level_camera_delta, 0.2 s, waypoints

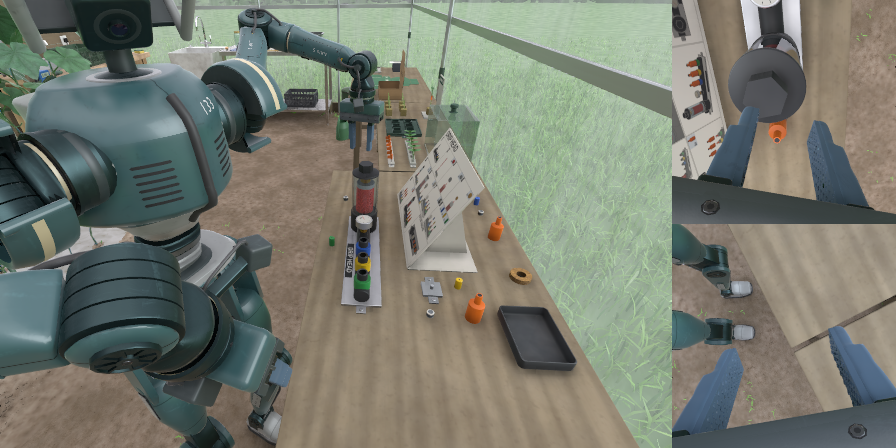R -97 346 230, 15 90 40, 94 0 -35, 66. L 67 365 934, 1 100 0, -92 1 39, 38. Base. Camera 648, -1 56 83, 100 1 0

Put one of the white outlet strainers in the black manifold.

R500499500500500500500 L494519557500490500500 B500500500
